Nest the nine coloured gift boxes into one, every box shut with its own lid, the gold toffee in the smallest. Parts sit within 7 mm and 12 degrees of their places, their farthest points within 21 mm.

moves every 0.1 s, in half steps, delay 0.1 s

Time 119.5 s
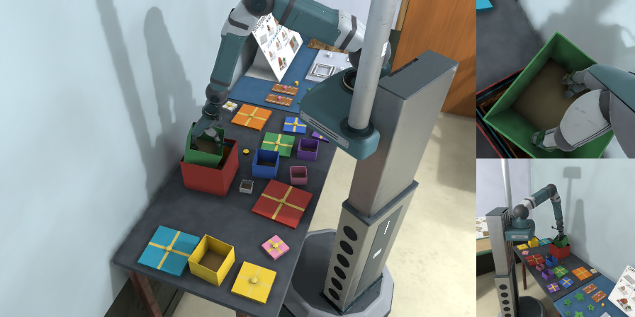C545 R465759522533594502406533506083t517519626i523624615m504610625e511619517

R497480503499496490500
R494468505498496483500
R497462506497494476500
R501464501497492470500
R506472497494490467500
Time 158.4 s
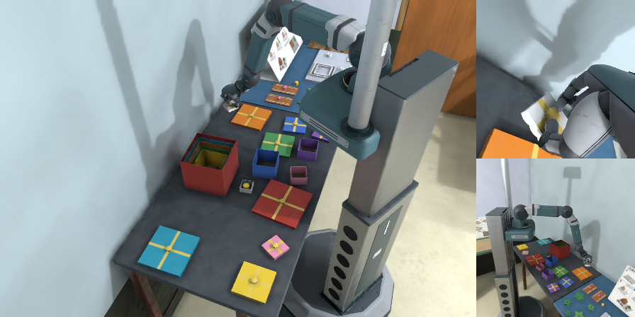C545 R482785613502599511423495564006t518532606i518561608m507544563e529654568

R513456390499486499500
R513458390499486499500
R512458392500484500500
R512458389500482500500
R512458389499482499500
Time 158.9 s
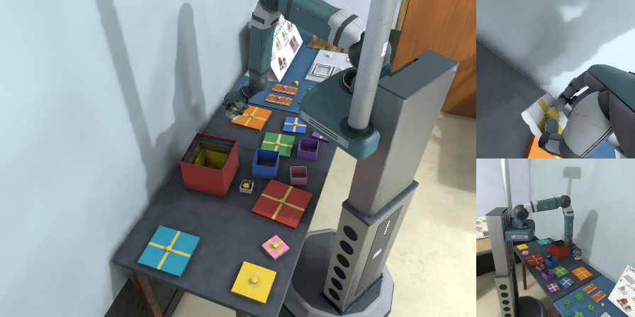C545 R486773585501599512415495553006t518532606i519561608m507545563e524637559

R512458389499480499500
R512458392499480499500
R512458392500478500500
R512458389500476500500
R511464387500474500500
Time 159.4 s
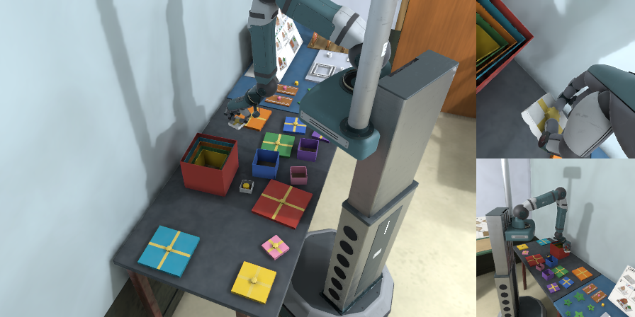C545 R490762557499599513407495537006t518532606i519561608m507545563e519624545

R512474386500474500500
R512490383499472499500
R512506383499470499500
R514526387500468500500
R512552397500470500500
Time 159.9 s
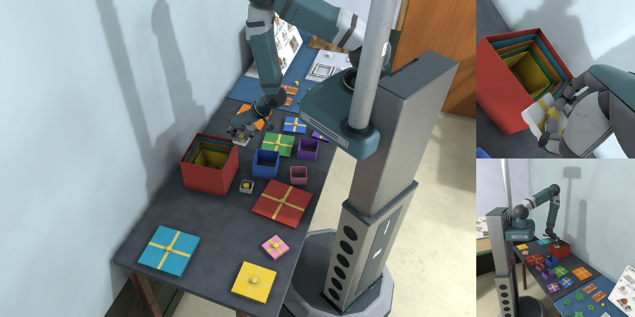C545 R494759528497599513401495512006t518532606i519561608m507545563e513619527

R510576413500476500500
R507594434500482500500
R505600452500486500500
R504598469500492500500
R502584482499496501500
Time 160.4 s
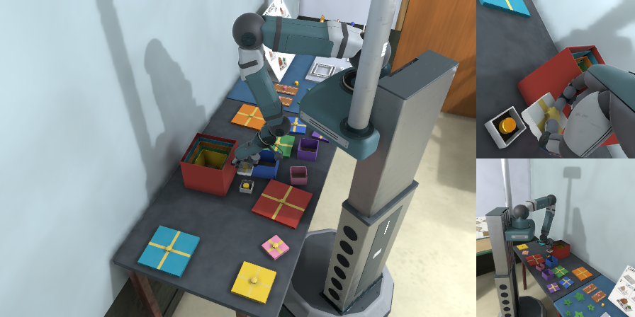C545 R496780511495599512400496493006t518532606i519561608m507545563e503641513

R501564489499498501500
R500540492500498500500
R502518496
R501504499
hold
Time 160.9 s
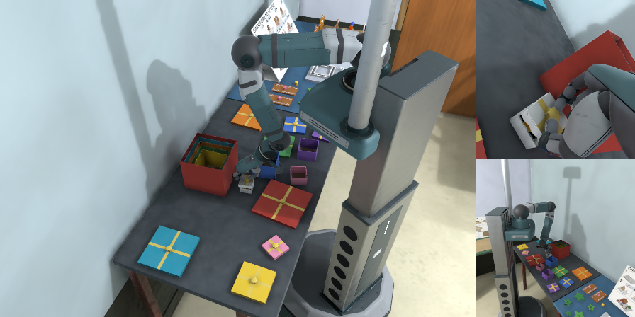C545 R496793508494599512400495491006t518532606i519561608m507545563e502657510

R500500500
R500500500500500503500
R503500500498502507500
R506500500498504510500
R506500503498504513500
R506504503498504510500
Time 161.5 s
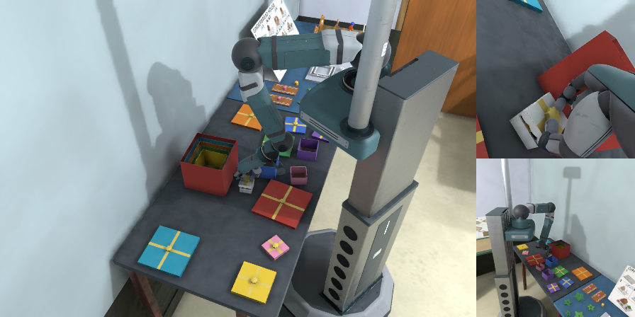C545 R496793508489599511401490493006t518532606i519561608m507545563e502659510

R504508502498502507500
R500510500
R500510500500500500500
R497510500
R494508497
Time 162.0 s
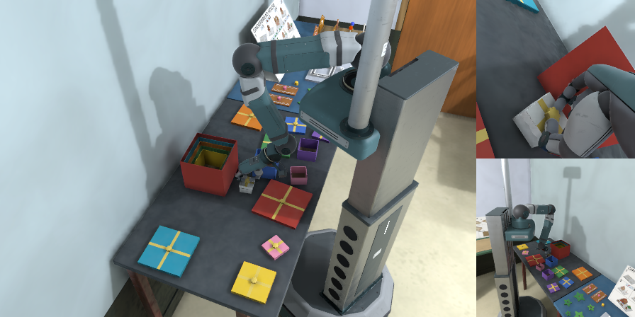C545 R497795509486598510401486495006t518532606i519561608m507545563e502664511

R493508495499500501500
R496508496
R499512499500500497500
R500518503499500487500t501501499i500494497
R501520504499500484500
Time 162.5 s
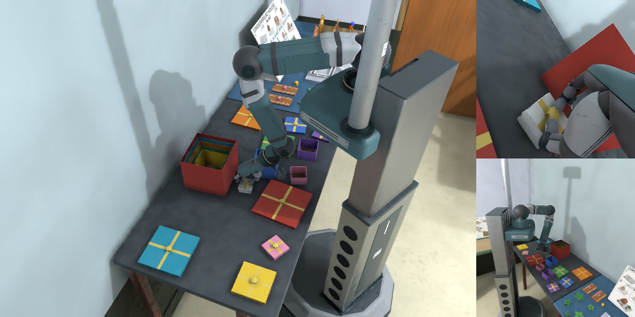C545 R496797508487599510401488495006t517532606i519561608m507545563e502665510

R500512503499500490500
R501510501
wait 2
R501504501i500496499
R501500501i500499500
Rt500498500i500502500
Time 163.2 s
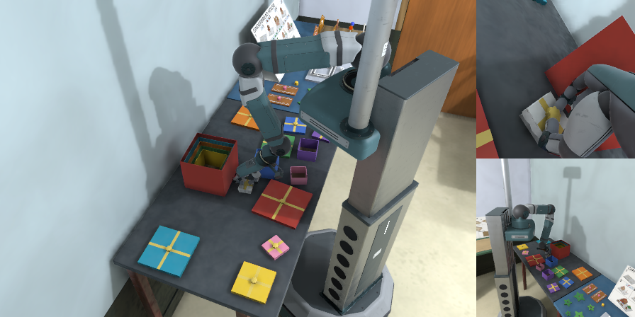C545 R496798508493599509400494495006t518532605i518561607m507545563e502663510

Rt500496500i500504500
Rt499495500
hold
Ri499502500
R500500500503496500500
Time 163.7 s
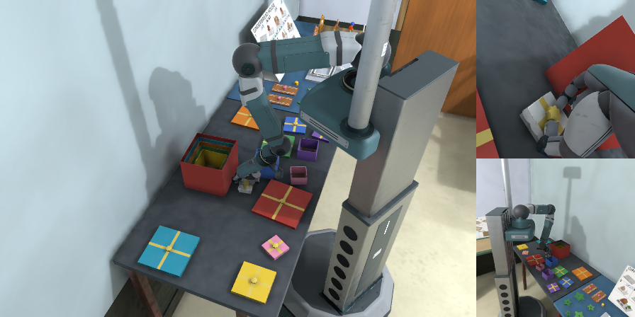C545 R496798508493599509400494495012t517528605i518565607m507545563e502663510

R500498500508490500500t500498501
R499498499513484502500
R499496499515480502500t500499500
R499496499518476502500t500501500m500500502
R497496497518476502500t500501500m500499504
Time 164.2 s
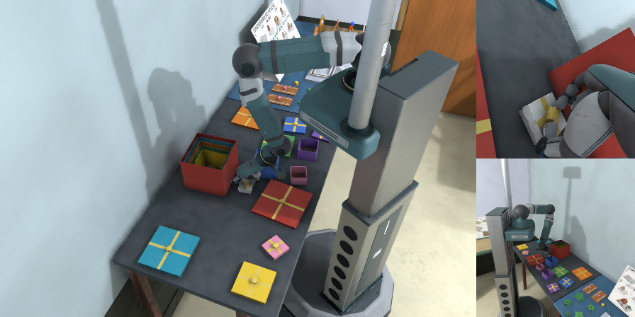C545 R496798509491598518402494482014t517526606i517566607m507545563e502663510

R500498497514482501500m500498507
R500498497508488500500m500499507
R500498500506494500500m500500506
Rt500499501m500500504
Rm500500503
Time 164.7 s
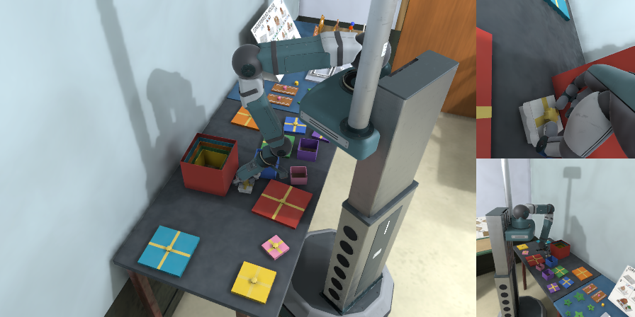C545 R495797508487596526405496469012t517527606i517566607m507543572e502663508

R500500500500500500500i500501500
Rt500505500i500495500
R500504500
R500506500
Ri500495500
R500502500t500498500i500499500
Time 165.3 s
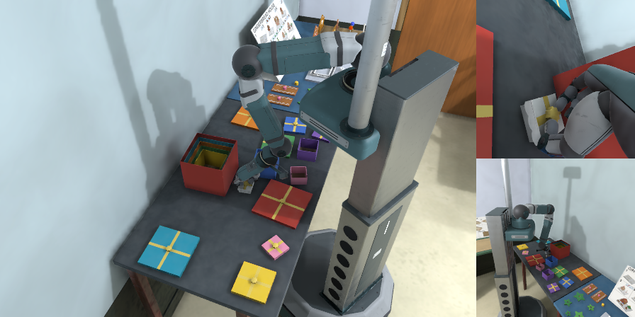C545 R495798508487596526405496469007t517531606i518562608m507543574e502663508

Rt500500499i500497499m500500498
Rt501502498i501497498m500500497
Rt501504498i501496498m500500497
Rt501504499m500500497
Ri500496499m500500497
Rm500500497
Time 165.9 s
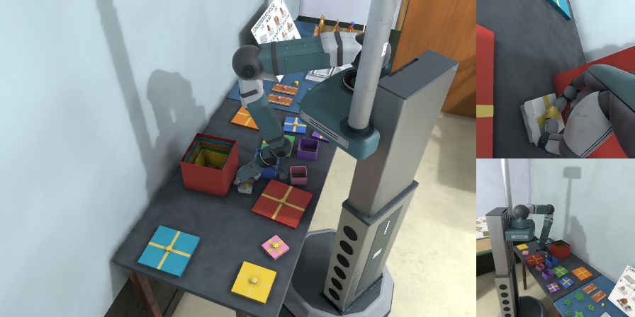C545 R495798508487596526405496469006t518531606i518561607m507543570e502664508

R500500500499502499500t500503499m500500497
R500498500492510497500
R501496501485520498500m500500497
R500496503480524496500
R501498501480526496500
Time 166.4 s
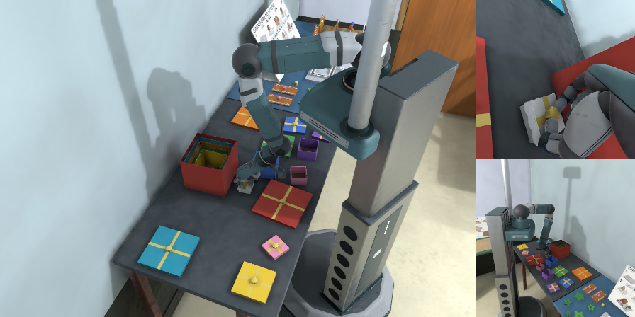C545 R496798508491598520402495479005t518532606i518561608m507543566e502662509

R501500501480526496500i501495498m500501498
R501500501480526499500
R500500503482526501500
R501500501482524501500
R501500501482524501500
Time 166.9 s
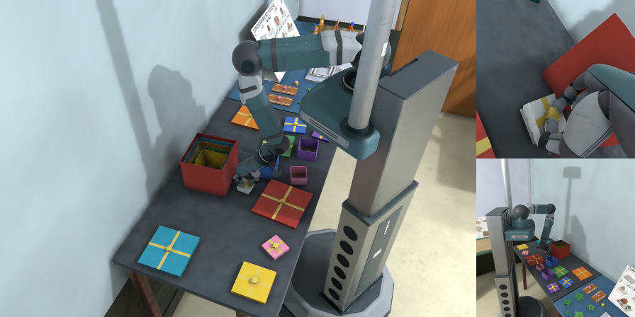C545 R496798508495600504400495503006t518532606i518561608m507544563e502662511

R501502501480526502500
R501502501481526503500
R501502501481524503500
R503500500481524503500
R503500500481524506500
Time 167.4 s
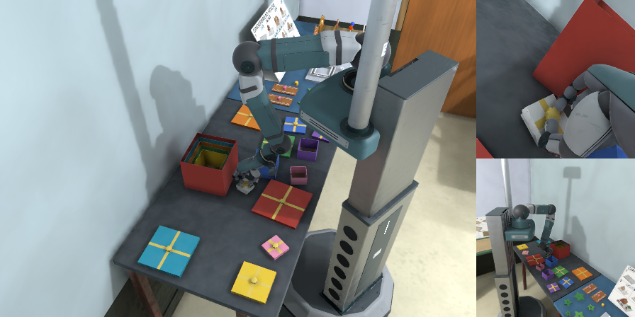C545 R496798508492599488403496526006t518532606i518561608m507544563e502663512

R501500501480524508500
R501502501481524509500
R501502501481524509500
R501502501481522509500
R500500500488514505500
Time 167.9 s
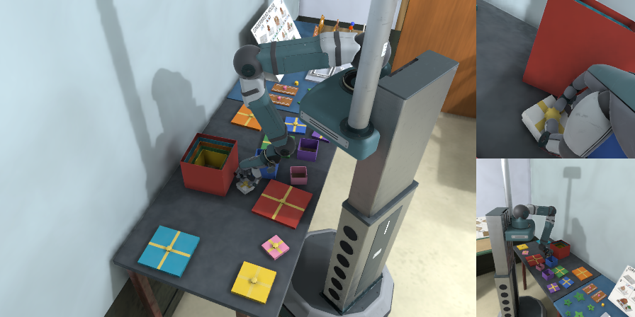C545 R496798507481595474412495547006t518532606i518561608m507544563e502667514

hold
R500500500
hold
Rt500502499i500496498
Rt500501500i500499500
R500498500t500499500i500501500
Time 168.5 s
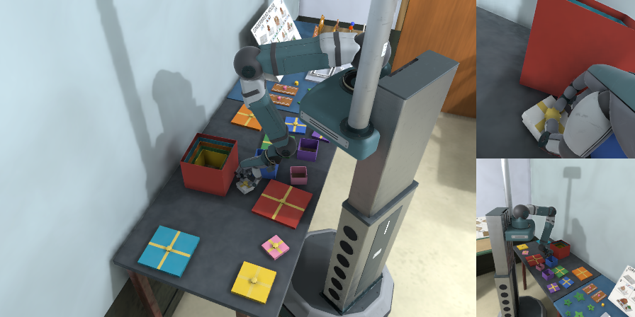C545 R496798507479593471414496551006t518532606i518561608m507544563e503668514

Rt500496501i500503500
Rt500495501i500505500
hold
Rt500498499m500499504
Rt500506499i500495500m500499511
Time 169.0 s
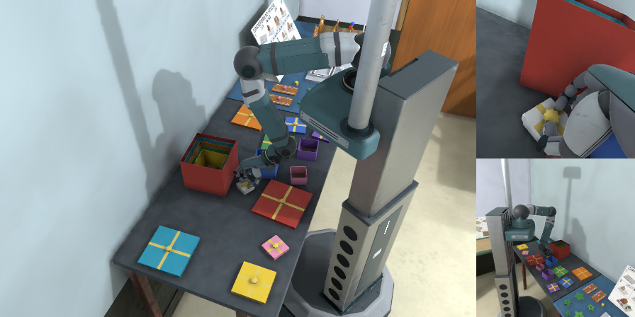C545 R496797507479593471414496551013t518527607i518566608m507544563e503668514

R497500497t500506499
R494500497t500505500
Ri501494500
R499500499501500501500t500499499i501498498
Rt500501498i501496497m500500497
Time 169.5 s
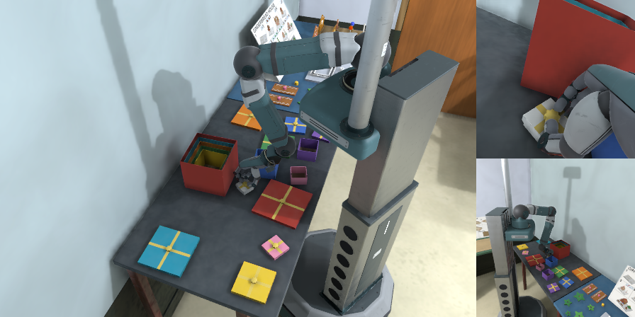C545 R495797507479593471414496550006t518531607i518562609m507543574e503667514

R500502500500500500500t500502498
Rt500504498i500496498m500500497
Ri500496499m500500497
Rm500500497
Rm500500497
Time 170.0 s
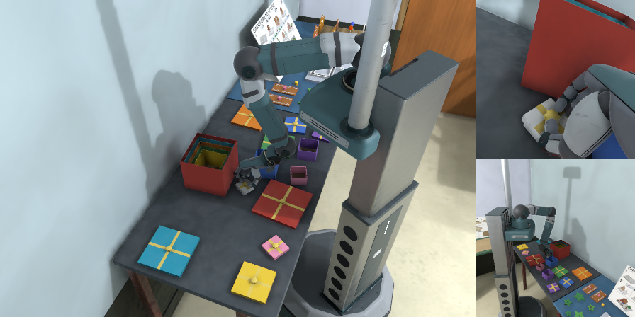C545 R495797507479593471414496550006t518531606i518561608m507543571e503668514

R500498500i501495498m500500497
R500484500
R500466500m500500497
R500442500
R500424500m500500497
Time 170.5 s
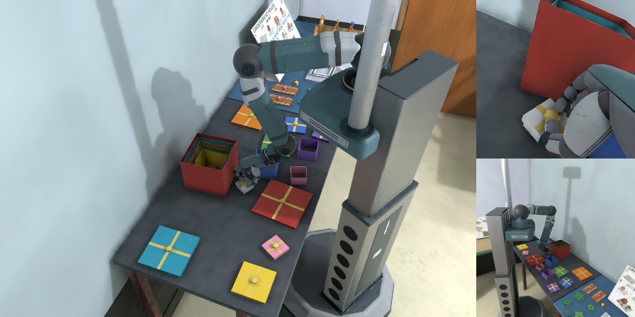C545 R495794507479593471414496550005t518532606i518561608m507543566e502664514

R500416500
R501418499
R501434499m500501499
R500454500
R500476500
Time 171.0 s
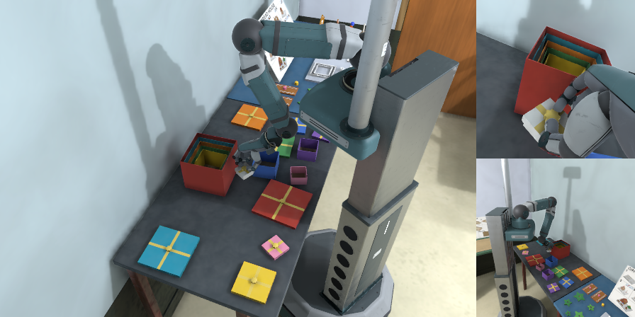C545 R495774507479593471414496550006t518532606i518561608m507544563e503645514

hold
hold
hold
hold
B499500501
B492500505
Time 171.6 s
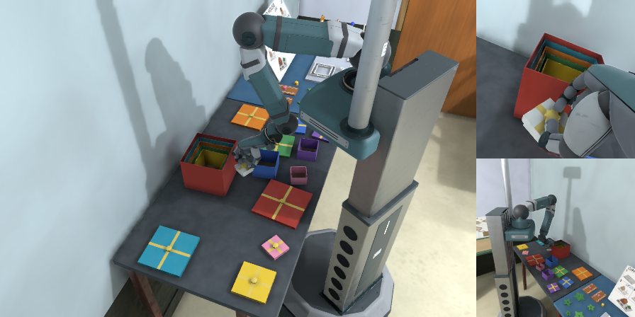C545 R495771507479593471414496550006t518532606i518561608m507544563e503641514

B478500513
B462499523
R505498493 B450499531
B443498534
B441498535
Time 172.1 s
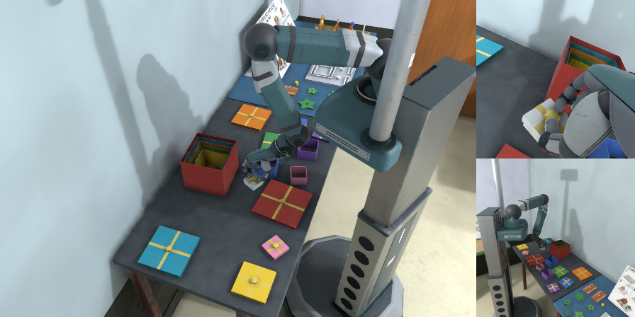C545 R505771487481593470410496544006t518532606i518561608m507544563e511641497

B444498534
B452499528
B464499520
B480500511
B496500508
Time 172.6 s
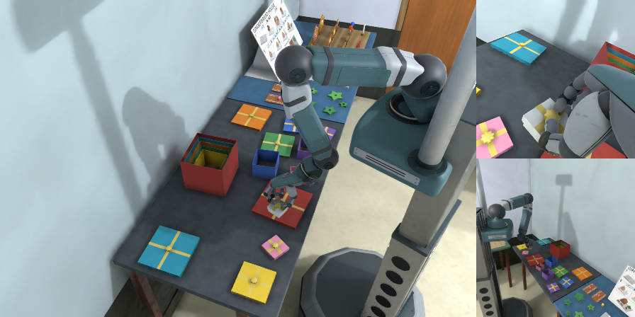C545 R524771458484593468406495534006t518532606i518561608m507544563e530642467

B508500517
B516500535
B522501552
R500498497 B526501563
B529502567
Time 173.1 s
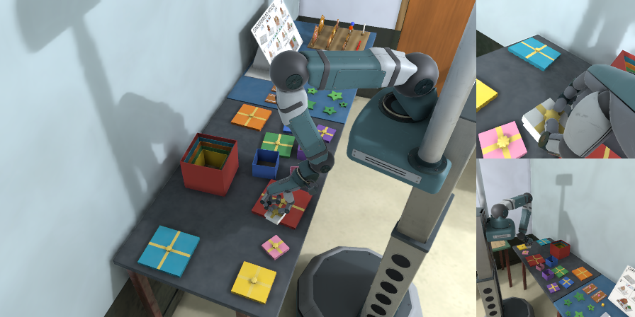C545 R519771451488593466403496524006t518532606i518561608m507544563e526642462

B528501565
B525501558
R501500499 B518501545
B511500528
hold
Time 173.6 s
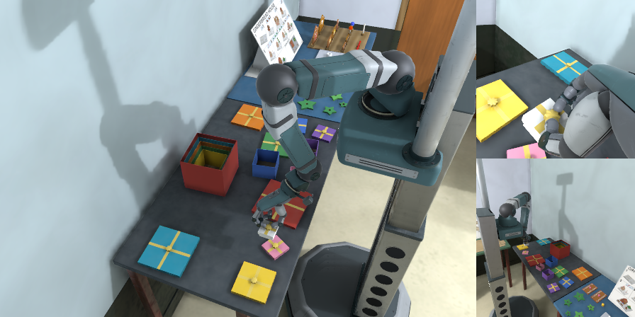C545 R513771437495593464400496503006t518532606i518561608m507544563e518641448

R500500503
R500500503
hold
hold
hold
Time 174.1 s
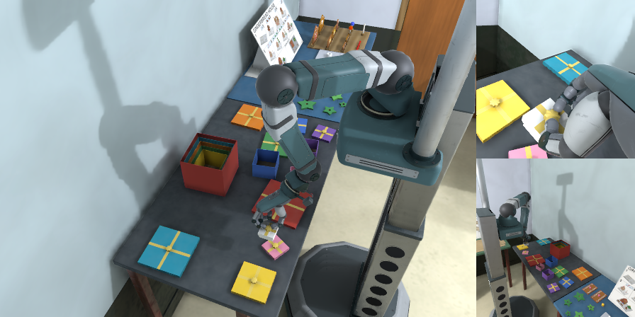C545 R513771437495593464400496503006t518532606i518561608m507544563e517641447

R499490511500504500500
R498480524500508500500
R497484547500514500500
R498496569500522500500
R500508589500528500500
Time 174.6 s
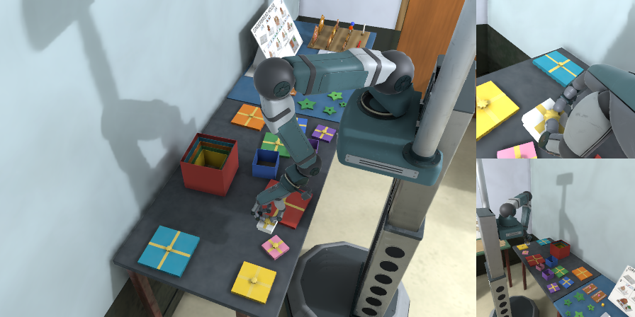C545 R513769444492593465401496511006t518532606i518561608m507544563e516639451

R503516601500532500500
R511520607500536500500
R516518607500536500500
R524518606500538500500
R532520603500538500500
